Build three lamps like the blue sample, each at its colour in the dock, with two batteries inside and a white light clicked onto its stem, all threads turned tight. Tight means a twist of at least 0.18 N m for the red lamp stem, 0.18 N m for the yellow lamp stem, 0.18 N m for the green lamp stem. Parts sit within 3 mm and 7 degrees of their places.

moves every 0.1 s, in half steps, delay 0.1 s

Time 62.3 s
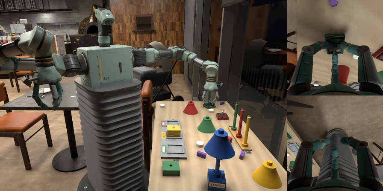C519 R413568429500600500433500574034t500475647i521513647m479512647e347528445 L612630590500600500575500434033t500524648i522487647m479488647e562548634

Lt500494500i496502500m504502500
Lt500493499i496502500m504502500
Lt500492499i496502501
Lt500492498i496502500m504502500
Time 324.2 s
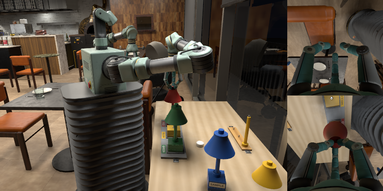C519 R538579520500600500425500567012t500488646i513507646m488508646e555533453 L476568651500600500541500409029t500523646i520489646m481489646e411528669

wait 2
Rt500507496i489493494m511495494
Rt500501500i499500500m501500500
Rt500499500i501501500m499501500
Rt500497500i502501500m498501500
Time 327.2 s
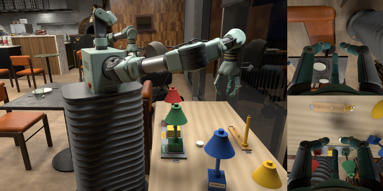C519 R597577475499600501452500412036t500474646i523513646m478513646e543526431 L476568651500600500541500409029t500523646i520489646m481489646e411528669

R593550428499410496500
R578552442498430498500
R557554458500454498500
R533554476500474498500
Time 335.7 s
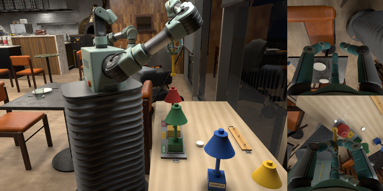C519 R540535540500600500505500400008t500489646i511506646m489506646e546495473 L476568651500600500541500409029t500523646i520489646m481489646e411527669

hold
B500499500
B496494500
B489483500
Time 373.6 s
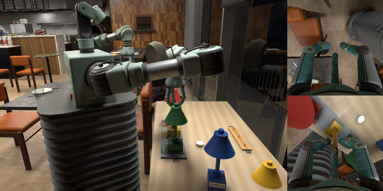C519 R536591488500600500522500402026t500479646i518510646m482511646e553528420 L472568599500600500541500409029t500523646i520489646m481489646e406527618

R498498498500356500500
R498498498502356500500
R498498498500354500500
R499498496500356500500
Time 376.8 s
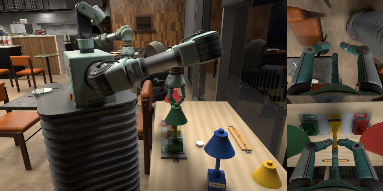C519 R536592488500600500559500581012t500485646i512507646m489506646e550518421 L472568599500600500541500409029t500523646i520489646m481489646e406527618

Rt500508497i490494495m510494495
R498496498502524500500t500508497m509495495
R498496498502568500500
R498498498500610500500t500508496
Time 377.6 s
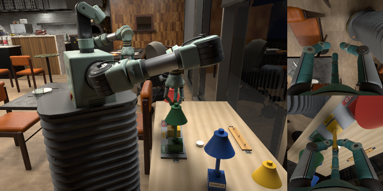C519 R536592488500600500599500514009t500487646i511506646m491506645e551521420 L472568599500600500541500409029t500523646i520489646m481489646e406527618

R500498498500646500500t500511494i485492491m512491492
R498498498502646500500i485492491m513491492
R500498498502646498500
R499498496500646500500
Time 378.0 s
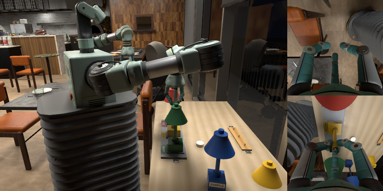C519 R536592488500600500577500436008t500486646i511506645m491505645e552525420 L472568599500600500541500409029t500523646i520489646m481489646e406527618

R500498498500646500500
R498498498500646500500
R498498498500646500500
R498498498500646500500
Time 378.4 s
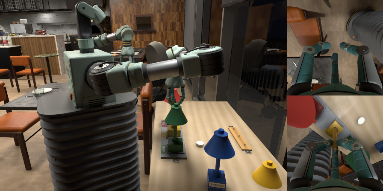C519 R536592488500600500505500400008t500486646i511506645m491505645e553529420 L472568599500600500541500409029t500523646i520489646m481489646e406527618

R500498498500646500500
R500498498500646500500
R498498498500646500500
R498498498500646500500
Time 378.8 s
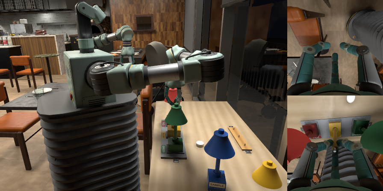C519 R536592488500600500429500429008t500486646i511506645m491505645e554534420 L472568599500600500541500409029t500523646i520489646m481489646e406527618

R498498498500646500500e503540505
R498496498500622500500i484493491m512491492
R499498496500578500500
hold
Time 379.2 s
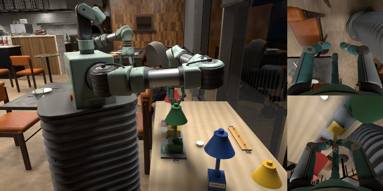C519 R536592488500600500400500498009t500486646i512505645m492507645e555540421 L471568600500600500541500409029t500523646i520489646m481489646e406528618

Ri483495491m510488492
hold
Ri482496491m509487492
R498498498500494500500t500509496i487496494m508492495
R498498498500466500500t500503499i495499498m502497498
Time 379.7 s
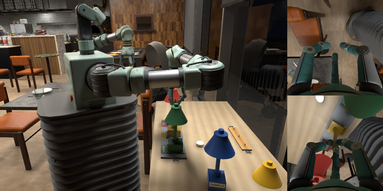C519 R536592488500600500400500507009t500486646i512505645m493507645e555541421 L472568599500600500541500409029t500523646i520489646m481489646e406528618

R498498498500432500500t500499500i501500500m499500500
R498498498500406498500t500498500i502501500m498501500
R501498496502396498500t500497500i503501500m498501500
R499498496500392500500t500496500i504501500m497502500
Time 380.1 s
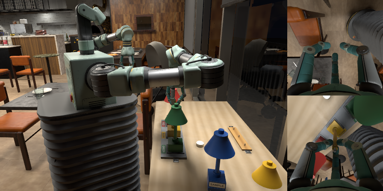C519 R536592488500600500403500477012t500485646i513506646m490508646e554539421 L472568599500600500541500409029t500523646i520489646m481489646e406528618

R501500496500398500500t500496500i504503500m494503500
R499518496500426500500t500497500m493502500
R498538498t500498500
R498558498i501502501m497500501
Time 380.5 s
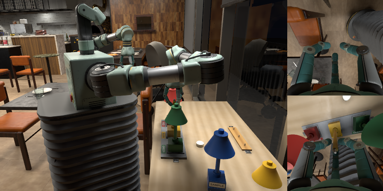C519 R536593488500600500430500428022t500481646i517508646m485511646e554535420 L472568599500600500541500409029t500523646i520489646m481489646e406528618

R498566498
R498564498
R498554498
R498540498
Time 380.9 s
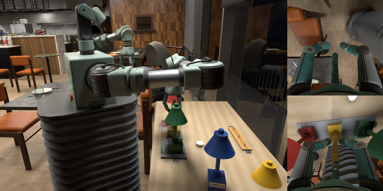C519 R536603488500600500435500424026t500480646i518510647m482511647e555542420 L472568599500600500541500409029t500523646i520489646m481489646e406528618

R498528498
R498518498
R498512498
hold
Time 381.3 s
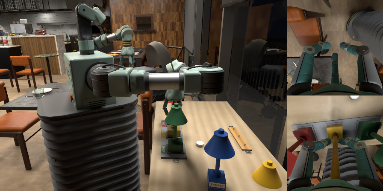C519 R536609488500600500435500424026t500480646i518510647m482511647e555545420 L472568599500600500541500409029t500523646i520489646m481489646e406528618

hold
Rt500503501i496498500m504498500
Rt500510501i495497500m509494500
Ri495497500m505497500
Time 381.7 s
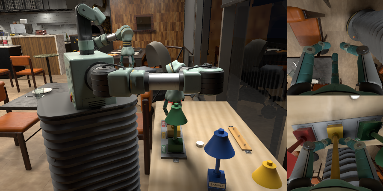C519 R536609488500600501435501424023t500481647i517510647m483510647e555546420 L471568599500600500541500409029t500523646i520489646m481489646e406528618

R499504496t500506500i495497500m505497500
Rt500502499i495497499m501499499
Rt500506497i494496497m509495496
Rt500511494i489494492m514492491
Rt500512493i487493491m516491490
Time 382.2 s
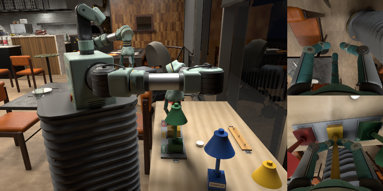C519 R536609488500600501435501424009t500489646i511506646m488507647e555546420 L471568599500600500541500409029t500523646i520489646m481489646e407528618

R499504496500504500500t500511494i488494492m515491491
R499504496500528500500t500512494i486493492m517490490
R499504496500554500500t500514493i484491490m519489488
R499504496498558500500t500514492
R499504496498548500500i483492490m518488488
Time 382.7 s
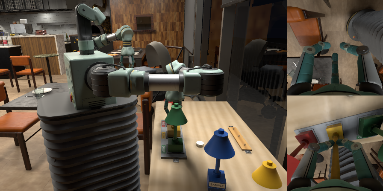C519 R536609488500600501423501436008t500490646i512505646m489508646e555547420 L471568599500600500541500409029t500523646i520489646m481489646e407528618

R499504496498536500500i483494490m517487488
R499504496500530502500
R499504496500528502500t500513493i483496491m515485489
R499504496498528500500
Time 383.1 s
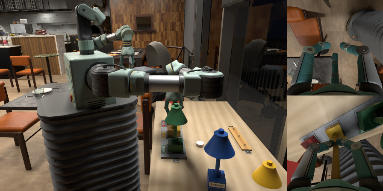C519 R536609488500600501411501454008t500490646i512504646m490509646e555549420 L471568599500600500541500409029t500523646i520489646m481489646e407528618

R499504496498528500500
R499504496498528500500i482497491m514484489
R499504496500528502500
R499504496500528502500i481498491m514483489
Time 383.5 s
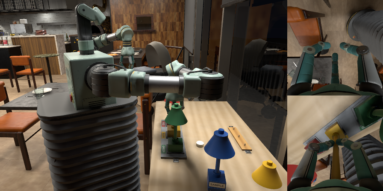C519 R536609488501600501405501468008t500490646i512504646m490509646e555550420 L471568599500600500541500409029t500523646i520489646m481489646e407528618

R499504496498528502500
R499504496498528500500
R499504496498528500500t500512493i481499490m514484489
R499504496500528500500
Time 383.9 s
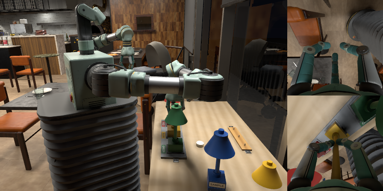C519 R536609488501600501402501483008t500490646i513504646m490508646e555551420 L471568599500600500541500409029t500523646i520489646m481489646e407528618

R499504496500528502500t500512494i481500491m513484490
R499504496500528502500i480501491m513483489
R499504496498528502500
R499504496498528500500
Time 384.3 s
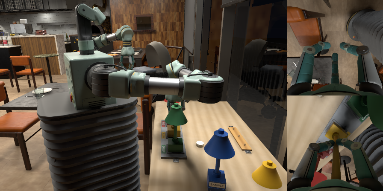C519 R536609488500600501400501498008t500490646i512504646m490508646e555552420 L471568599500600500541500409029t500523646i520489646m481489646e407528618

R497504495500528500500
R497504495500528502500t501511494i480502491m514488490
R494504497500528502500t501508495i482500492m511502496
R494504499500526502500i486498493m511504497
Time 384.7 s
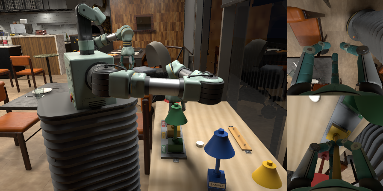C519 R537609488501600500401501513005t500492645i511505646m491494642e555553420 L472568599500600500541500409029t500523646i520489646m481489646e407528618

R494504501502520502500t500507496i487499494m511504497
Ri488499494m511504497
Rt500507496
hold
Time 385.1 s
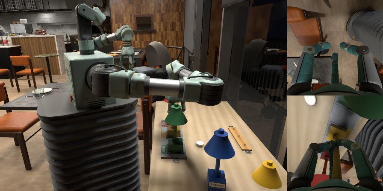C519 R537609488501600500403501523005t500492645i511504646m490496643e555554420 L472568599500600500541500409029t500523646i520489646m481489646e406528618

hold
R494504499500458502500t500503498i494500497m505501498
R494504499500416502500t500501500i499500500m501500500
R494504499500382502500t500499500i501501500m499501500
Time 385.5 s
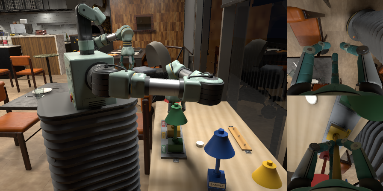C519 R537609488501600500401501513006t500491646i512504646m489495643e555554420 L472568599500600500541500409029t500523646i520489646m481489646e406528618

R496504499500372502500t500498500i502501500m498502500
R496504497500368502500t500497499i503502499m497504500
R496504497500374500500t500491500i507505500m493508502
R497504495500408500500t500489500i506505501m493512503
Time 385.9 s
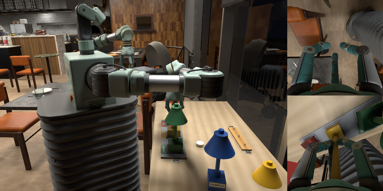C519 R536609488500600500416501445012t500488646i514506646m486496643e555548420 L471568600500600500541500409029t500523646i520489646m481489646e406528618

R499504496500448500500t500492501i503503501m493513503
R499504496t500497501i500502501m498509502
hold
Rm502501500
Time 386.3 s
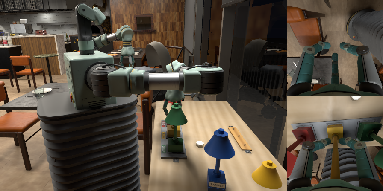C519 R536609488500600500437501422027t500479647i518510647m480510646e555545420 L471568600500600500541500409029t500523646i520489646m481489646e406528618

Rm501500500
Rm501500500
hold
Rt500506500i495497500m507496500
Rm509495500
Rt500506500i495497500m505498500
Rt500506500i495497500m501500500
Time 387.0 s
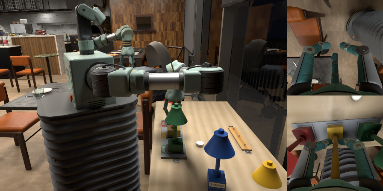C519 R536609488500600500438501422018t500483647i515509647m486508647e555545420 L471568599500600500541500409029t500523646i520489646m481489646e407528618

Rt500503499i496497498m505497498
Rt500510495i487492492m515491492
Rt500512492i483490488m520489487
Rt500513492i482490488m521488486
Rt500514491i480490486m523487484
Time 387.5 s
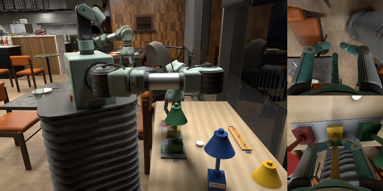C519 R536609488500600500438500422008t500489645i510505645m488506646e555545420 L471568599500600500541500409029t500523646i520489646m481489646e407528618

Rt500516490i477488483m526486481
R499504496500516500500t500517489i476488482m527485480
R499504496500544500500t500518489i476487482m528485479
R499504496500558500500m528484479
R499504496500554500500
R501504496500542500500i474490482
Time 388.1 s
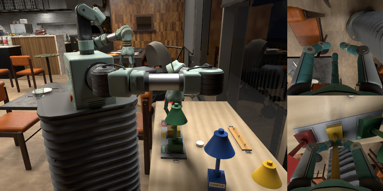C519 R536609488500600500425500434008t500489645i511504645m489508646e555547420 L471568599500600500541500409029t500523646i520489646m481489646e407528618

R501504496500534498500m525482479
R501504496500530498500i473492482
R499504496500530498500
R499504496498530500500t500517490i473493482m524480480
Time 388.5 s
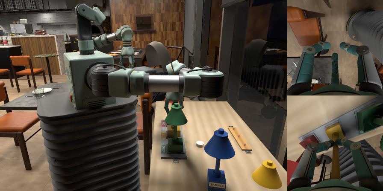C519 R536609488500600501413500451008t500490645i512502645m490508646e555549420 L471568599500600500541500409029t500523646i520489646m481489646e407528618

R499504496498530500500
R499504496498528500500
R499504496500528500500t500516490i472495483m522478480
R499504496500528500500
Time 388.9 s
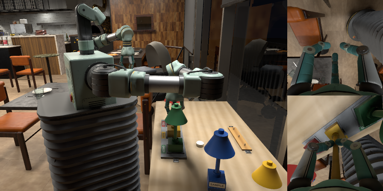C519 R536609488500600501406500466008t500490645i512502645m491509646e555550420 L472568599500600500541500409029t500523646i520489646m481489646e407528618

R499504496500528500500
R499504496498524500500t501516490i472497483m521476479
hold
Rt501516490i472499483m520475479
